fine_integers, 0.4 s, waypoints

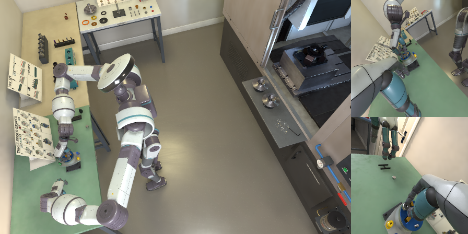R 538 57 156, -1 1 -100, 86 51 0, 2, tips 12 43 153, 28 74 155, 9 55 88. L 544 328 193, 1 0 -100, -7 100 0, 108, tips 22 6 153, 30 -122 155, 6 -122 155. Base. Camera -77 993 1805, -11 -52 -84, -96 28 -5
53844,5696,15555,-15461,-27225,-20,165,1174,4253,15268,2806,7397,15505,869,5520,8761,54361,32765,19336,-1077,31332,-39,10798,2150,618,15323,3014,-12217,15459,580,-12224,15456,0,0,0

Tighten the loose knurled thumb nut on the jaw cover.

53582,5824,15619,-15451,-27208,-29,1211,2038,3323,15368,2347,8070,15464,868,5509,8760,54291,32781,19382,-1076,31324,-42,10762,2157,613,15326,3009,-12213,15461,584,-12246,15456,-7,16,3
